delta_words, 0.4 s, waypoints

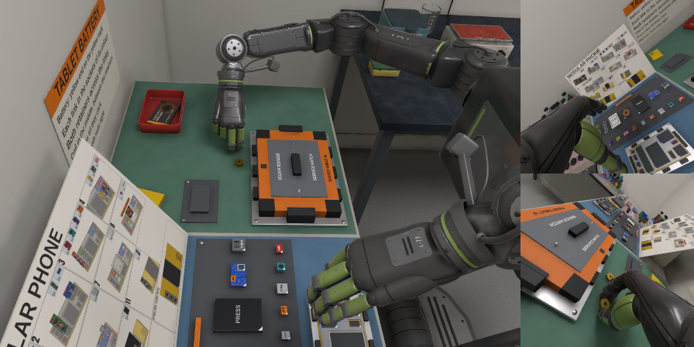R -16 705 774, 0 100 0, 3 0 -100, 13, tips 15 33 124, 24 61 125, 6 61 125, -10 40 62, -21 40 56. L 158 462 244, 0 100 0, 100 0 3, 96, tips 15 12 123, 21 -106 124, 4 -106 125, -13 -107 122, -28 -104 102. Base. Camera 710, 5 73 69, 100 -7 0

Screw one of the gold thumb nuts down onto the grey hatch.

R up 11 away 1 close 12t501512496i499493498m500494498r500500496l500501497 L right 0 tipaway 0 B500500500
